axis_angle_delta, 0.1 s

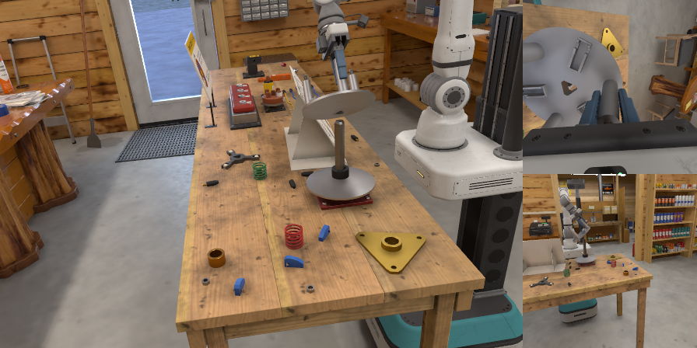R 412 121 359, -1 59 -80, -3 80 59, 26. Base. Camera 710 1168 638, -6 -89 -45, -99 11 -9

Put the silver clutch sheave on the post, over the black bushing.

position: 0.0 -0.2 -0.7; rotation: -0.98 0.15 -0.09 0.8; gripper: 0.1
base: 0.0 0.0 0.0
